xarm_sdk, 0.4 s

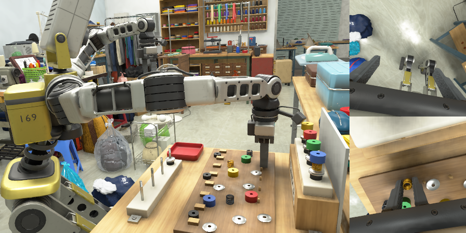R 524 -422 26, 0 0 -100, -65 -76 0, 20. L 404 199 212, 0 0 -100, 0 -100 0, 110. Base. Camera 32 -1014 377, 35 89 -27, 92 -38 -6
right.set_servo_cartesian([523.9, -422.2, 25.9, -179.9, -0.2, -40.8])
right.set_gripper_position(154)
left.set_servo_cartesian([403.6, 199.0, 212.0, 179.9, 0.0, 0.0])
left.set_gripper_position(850)
base.move(0.0, 0.0, 0.0)

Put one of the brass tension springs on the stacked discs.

right.set_servo_cartesian([524.0, -422.1, 31.9, -180.0, -0.1, -40.7])
right.set_gripper_position(0)
